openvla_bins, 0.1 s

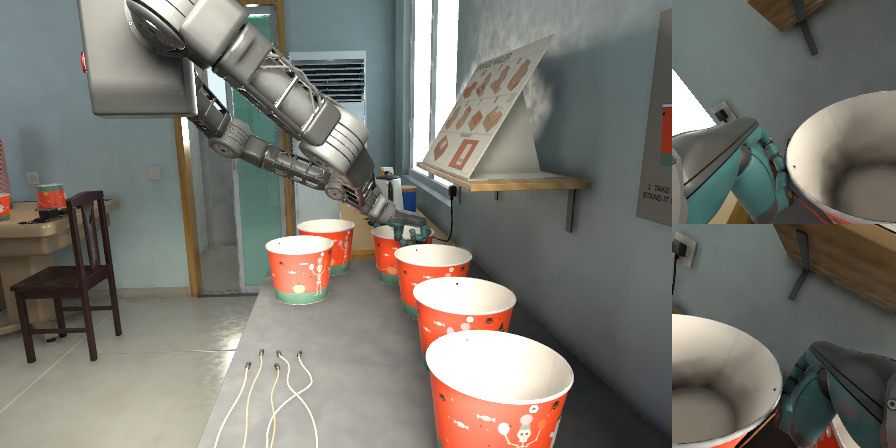R 220 65 1229, 30 88 36, 94 -33 3, 0, tips 18 40 105, 19 56 107, 7 45 63, -10 43 56. L 172 22 1427, 34 92 18, -88 38 -28, 0, tips 17 -39 105, 19 -55 107, 7 -45 63, -10 -43 56. Base. Camera 453, -2 -98 -21

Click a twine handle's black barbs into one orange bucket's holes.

128 128 128 128 128 128 0 128 128 128 128 128 128 128 128 128 128 128 128 128 128 128 128 128 128 0 128 128 128 128 128 128 128 128 128 128 128 128 128 128 128
